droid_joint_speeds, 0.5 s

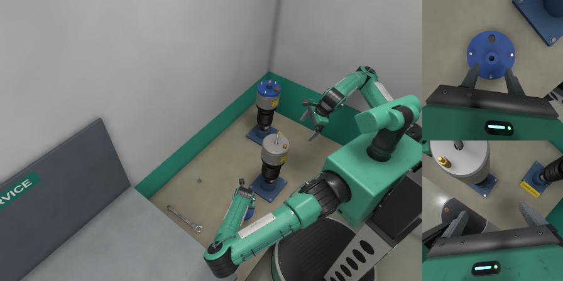R joints 88 31 -68 136 -93 94 41, 392 -38 1024, 23 26 -94, 87 -48 8, 110. L joints 24 79 -62 130 -128 55 15, 369 338 693, 19 -16 -97, -66 -75 0, 54. Torso joints 557. Base. Camera -193 844 2091, 56 -34 -76, -55 -83 -4

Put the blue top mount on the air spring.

[0.00, 0.00, 0.00, 0.00, -0.01, 0.00, 0.00, 0.00, 0.05, -0.20, -0.11, -0.20, -0.09, -0.01, -0.01, 0.51, 0.002, 0.000, 0.000, 0.000]
